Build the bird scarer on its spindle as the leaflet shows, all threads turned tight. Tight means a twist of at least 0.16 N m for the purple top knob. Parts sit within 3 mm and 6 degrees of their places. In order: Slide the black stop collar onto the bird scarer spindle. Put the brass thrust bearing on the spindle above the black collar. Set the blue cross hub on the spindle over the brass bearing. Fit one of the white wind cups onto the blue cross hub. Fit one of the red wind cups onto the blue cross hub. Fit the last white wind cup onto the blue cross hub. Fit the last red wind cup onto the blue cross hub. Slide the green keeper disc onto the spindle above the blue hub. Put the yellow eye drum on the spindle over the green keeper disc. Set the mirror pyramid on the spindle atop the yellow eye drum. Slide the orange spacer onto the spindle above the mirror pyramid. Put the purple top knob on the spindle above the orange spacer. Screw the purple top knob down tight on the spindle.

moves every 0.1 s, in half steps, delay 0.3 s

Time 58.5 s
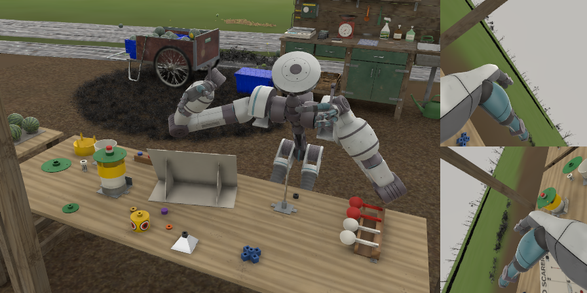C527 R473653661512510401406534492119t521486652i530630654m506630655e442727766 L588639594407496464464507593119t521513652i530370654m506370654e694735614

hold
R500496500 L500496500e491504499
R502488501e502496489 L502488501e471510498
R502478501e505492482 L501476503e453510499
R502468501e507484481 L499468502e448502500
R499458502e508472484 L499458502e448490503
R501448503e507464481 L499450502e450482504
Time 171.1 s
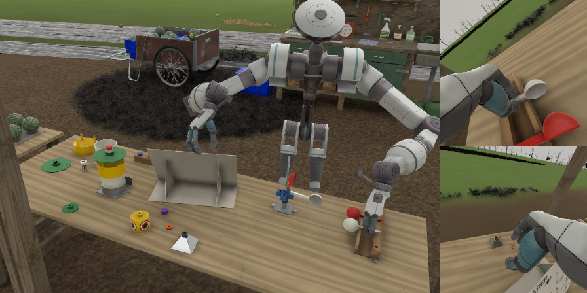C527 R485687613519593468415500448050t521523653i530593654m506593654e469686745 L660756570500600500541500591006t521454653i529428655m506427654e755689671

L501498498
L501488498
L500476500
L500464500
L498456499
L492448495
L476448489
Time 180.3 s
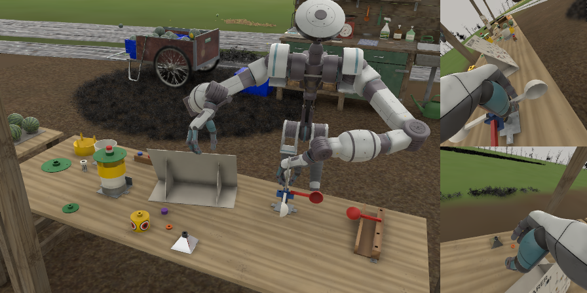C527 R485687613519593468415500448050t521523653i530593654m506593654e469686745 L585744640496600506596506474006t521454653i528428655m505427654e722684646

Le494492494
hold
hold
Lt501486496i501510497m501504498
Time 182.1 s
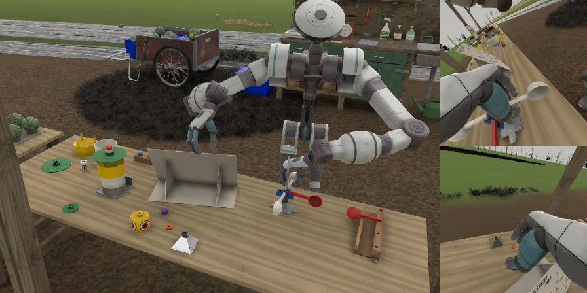C527 R485687613519593468415500448050t521523653i530593654m506593654e469686745 L588744639497600508591506460025t521465653i530419654m506419654e720683645

L504442498498496499500
L520428506500486500500
L548424521501474498500
L582436531498464499500e608452535
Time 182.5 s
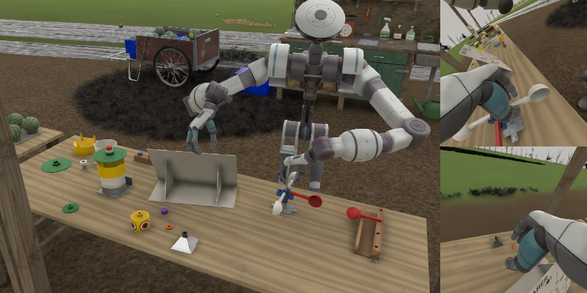C527 R485687613519593468415500448050t521523653i530593654m506593654e469686745 L588739638497600507592505460025t521464653i530420654m506419654e721681644

L609456538498456499500e631454559
L626484530498452499500e641464580
L629506509499450497500e635470593
L623524478499446497500
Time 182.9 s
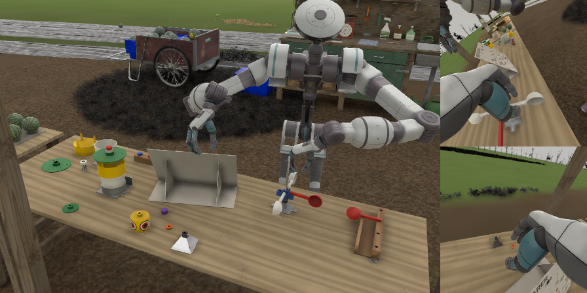C527 R485687613520593468415500448050t521523653i530593654m506593654e469686745 L599725642496600505598505479025t521464653i530420654m506419654e734673647

L610532446499444497500
L599536426499444497500
L590536410499444497500
L585530400498444496500
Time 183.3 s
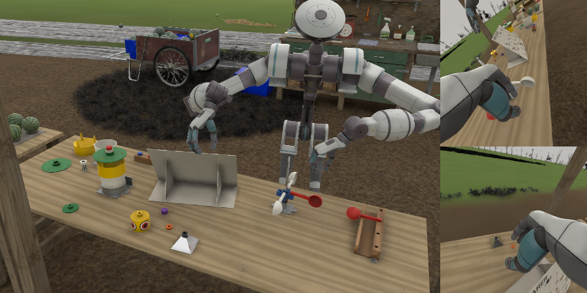C527 R486686613519593468415500448050t521523653i530593654m506593654e469686745 L625727642496600503599504517025t521464653i530420654m506419654e761667665

L581524395499444494500e521488523
L580516392499446494500
L580510392499446494500
L580512392498448496500
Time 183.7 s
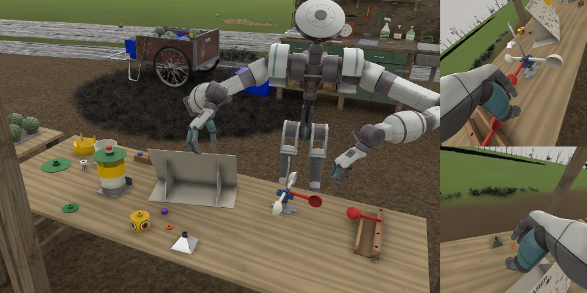C527 R485687613519593468415500448050t521523653i530593654m506593654e469686745 L644733623497600501584502554025t521464653i530420654m506419654e772665677

L579520394498452496500
L566538411498460496500
L544558438499468497500
L523564467499478497500e485524490
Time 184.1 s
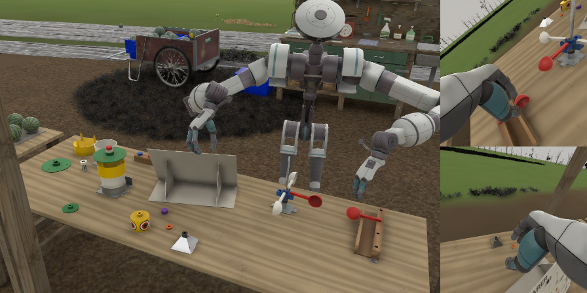C527 R485687613519593468415500448050t521523653i530593654m506593654e469686745 L660736602498600500559501581025t521464653i530420654m506419654e775663680

L509552486
L500530496
hold
hold
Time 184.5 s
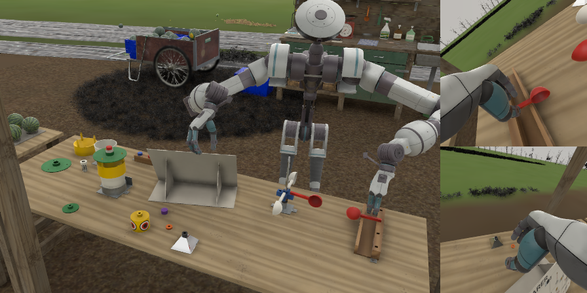C527 R485687613519593468415500448050t521523653i530593654m506593654e469686745 L669746591500600501541500591025t521464653i530420654m506419654e773667679

L498500499
hold
hold
hold
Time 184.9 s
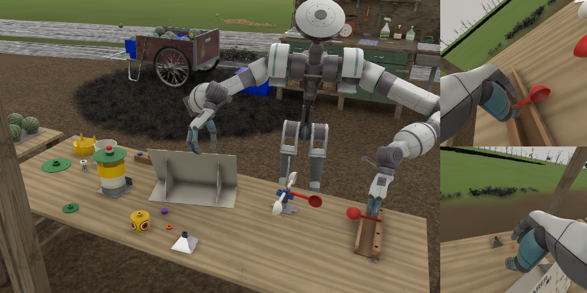C527 R485687613519593468415500448050t521523653i530593654m506593654e469686745 L669749590500600500541500591025t521464653i530420654m506419654e772669679

L500510500
L499520502
L499528502
L498530499
L498528499
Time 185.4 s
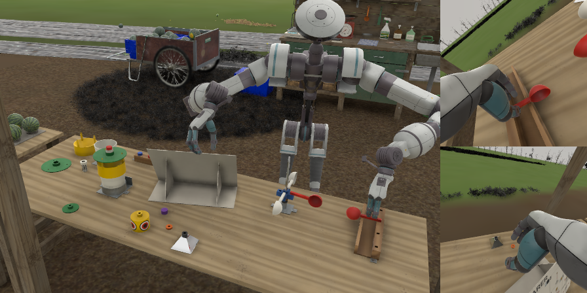C527 R485687613519593468415500448050t521523653i530593654m506593654e469685745 L669749590500600500541500591025t521464653i530420654m506419654e772669679

L499522502
L500512500
hold
hold
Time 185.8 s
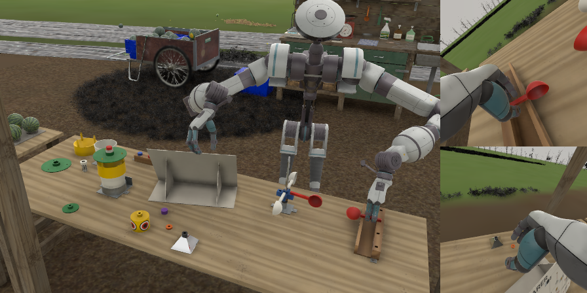C527 R485687613519593468415500448050t521523653i530593654m506593654e469686745 L669755590500600500541500591025t521464653i530420654m506419654e771672678

hold
Lt500497500i500502500m500502500
Lt500495500i500504500m500504500
hold
Lt500496500i500504500m500504500
Lt500496500i500504500m500504500
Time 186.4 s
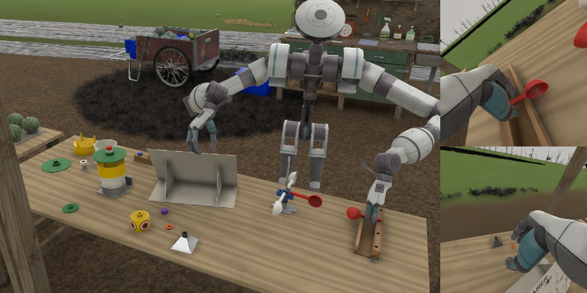C527 R485687613519593468415500448050t521523653i530593654m506593654e469686745 L669757590500600500541500591024t521464653i530420654m506420654e771672678

Lt500496500i500504500
Lt500496500i500504500m500504500
Lt500501500i500502500m500504500
Lt500501500i500499500
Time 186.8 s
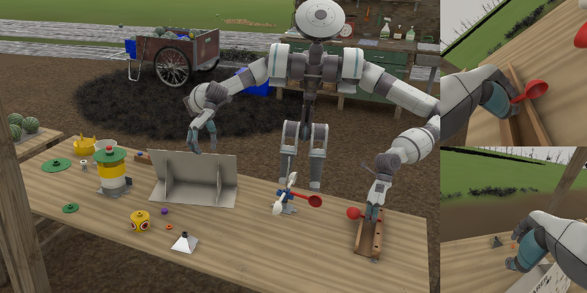C527 R485687613519593468415500448050t521523653i530593654m506593654e469686745 L669757590500600500541500591013t522459653i530425654m506425654e771672678

Lt501490497i500506498m500501499
Lt502478493i500512496m500503498
Lt503471488i499518493m501507496
Lt503473489
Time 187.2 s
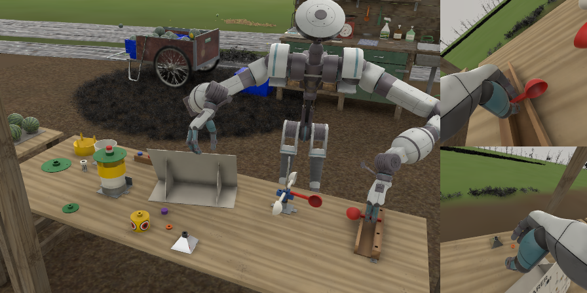C527 R485687613519593468415500448050t521523653i530593654m506593654e469686745 L669757590500600500541500591010t522458654i530427655m506428654e771672678

Lm501508496
Lt503475490i500518493
hold
hold
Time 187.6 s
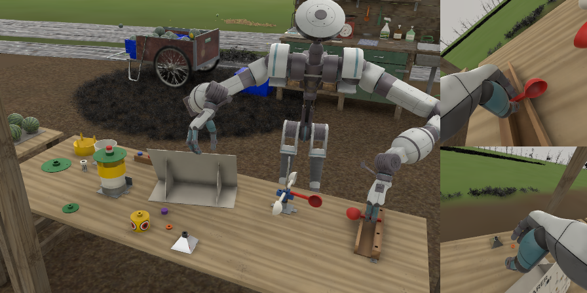C527 R485687613519593468415500448050t521523653i530593654m506593654e469686745 L669757590500600500541500591006t522454652i529428654m506427654e771672679

hold
L500494500
L500484500
L500470500
L500460500
L497450498
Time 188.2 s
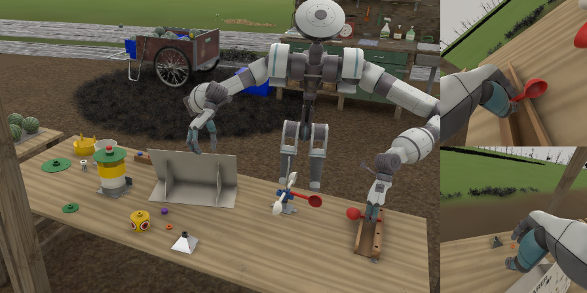C527 R485687613519593468415500448050t521523653i530593654m506593654e469686745 L669757590500600500541500591006t522454652i530428654m506428654e771672679

L493442496e503476492
L475436484e491480477
L447430468
L414436457
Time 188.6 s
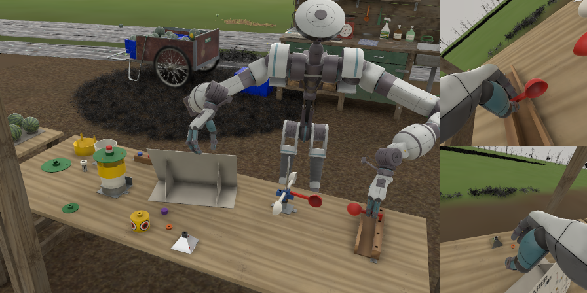C527 R485687613519593468415500448050t521523653i530593654m506593654e469686745 L669749590500600500541500591006t522454652i530428654m506427654e772670679

L392448453
L380462455e410518417
L374468463499500497500e402516419
L371468472e400514427
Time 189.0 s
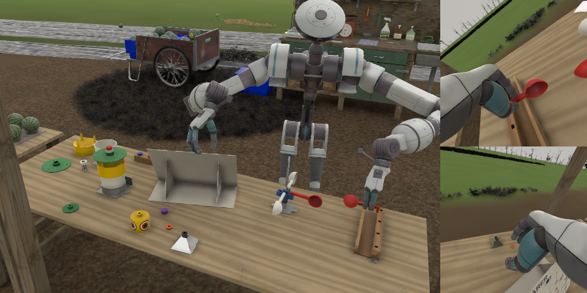C527 R486686613519593468414500448050t521523653i530593654m506593654e469686745 L659735585500600500541500591006t522454652i530428654m506427654e766668671

L369470483498502499500e398514433
L371472491e398510440
L370474500e396508444
L368470506e395504450
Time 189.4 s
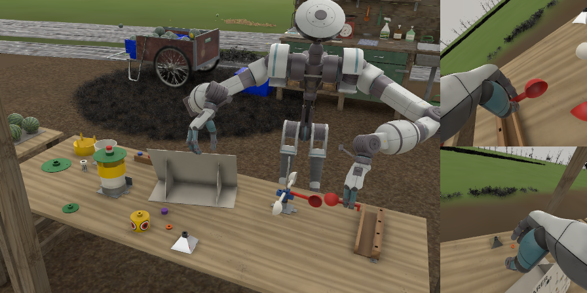C527 R485687613519593468414500448050t521523653i530593654m506593654e469686745 L634728577501600501541499591006t522454652i530428654m506427654e746671655

L370472515e393502456
L371472525e394500461
L373474536498502499500e395498467
L378480551e400502475
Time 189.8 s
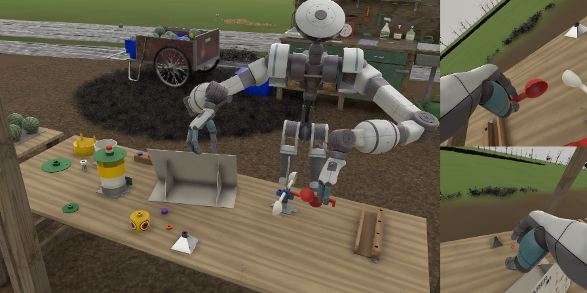C527 R485687613519593468414500448050t521523653i530593654m506593654e469686745 L607723577501600500542499591006t522454652i530428654m506427654e725673643

L386480565e407502482
L402486584e422506488
L423496603e439512495
L447506618e458520502
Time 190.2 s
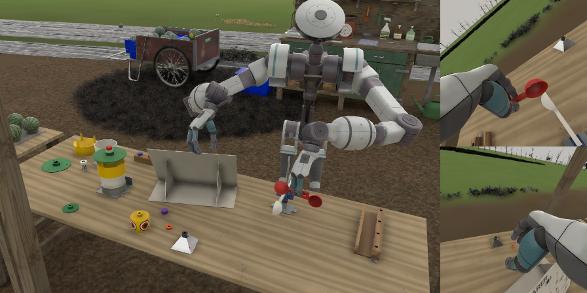C527 R485687613519593468414500448050t521523653i530593654m506593654e469686745 L581718583502600500542499591006t522454652i530428654m506427654e703673636

L470516626500502500500e474526507
L489534626500502500500e488534511
L505552619e499544516
L511566595e503548518
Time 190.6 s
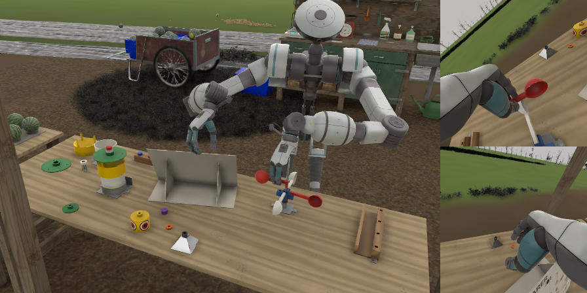C527 R485687613519593468415500448050t521523653i530593654m506593654e469686745 L564716603502600499542500591006t522454652i530428654m506427654e690675635

L510574559e505544518
L506570528
L502550508
L500528500
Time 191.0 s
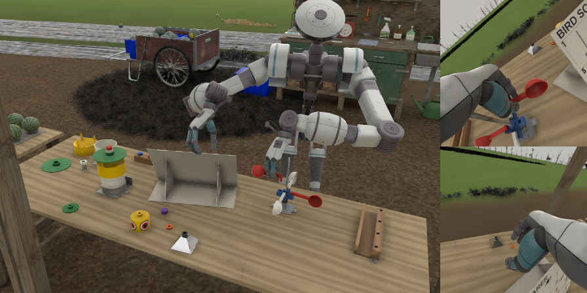C527 R485687613519593468415500448050t521523653i530593654m506593654e469686745 L564726627501600499543501590006t522454652i530428654m506427654e689683638

L501512498
hold
L500500500
hold
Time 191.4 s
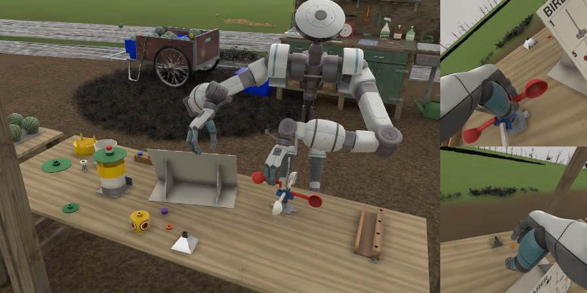C527 R485687613519593468415500448050t521523653i530593654m506593654e469686745 L564737631502600499543500590006t522454652i530428654m506427654e690689640

hold
L500502500499500502500
L502502501498500503500
L503506502496500507500
L503508502495500511500
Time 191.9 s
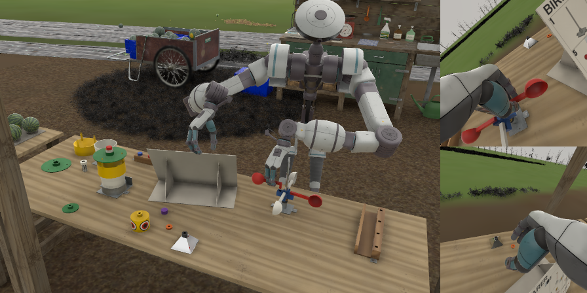C527 R485687613519593468415500448050t521523653i530593654m506593654e469686745 L564737631501600499543500590006t522454652i530428654m506427654e690690640

L503508502496500510500t503476491i500519492m500509496
L503504502496500507500
L502500501498500503500
L500502500
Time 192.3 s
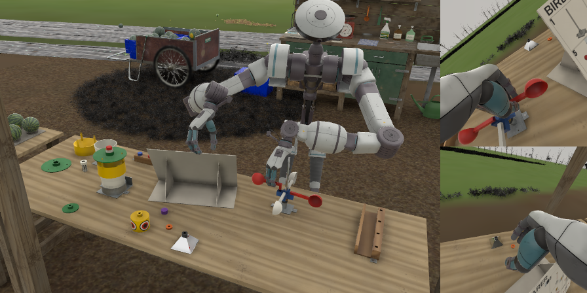C527 R485687613519593468415500448050t521523653i530593654m506593654e469686745 L565739631496600497543505590006t522454652i530428654m506427654e693691642

hold
hold
hold
L500502500
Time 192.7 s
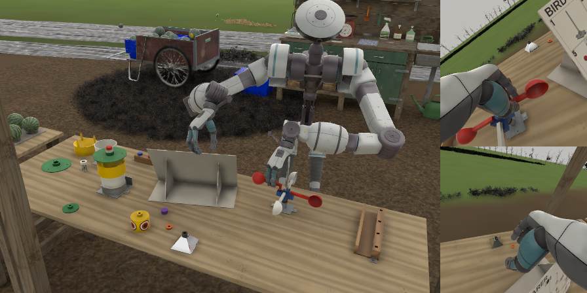C527 R485687613519593468415500448050t521523653i530593654m506593654e469686745 L565739631494600495543507590006t522455653i531429654m506428654e694693642

L501504498502496501500
L501506498
L501506498503496499500
hold
L498504499
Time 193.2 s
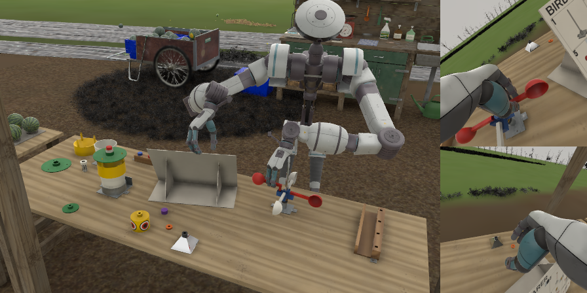C527 R485687613519593468415500448050t521523653i530593654m506593654e469686745 L565739631494600496541506591006t522455653i531429654m506428654e694693643

hold
L500504500
L500504500
hold
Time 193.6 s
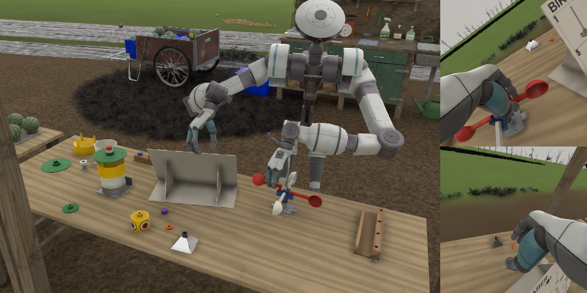C527 R485687613519593468415500448050t521523653i530593654m506593654e469686745 L565740630494600497540505591006t522455653i531429654m506428654e694694643

L500504500
L500506500e502496501
L501510503e502498501
L500510500
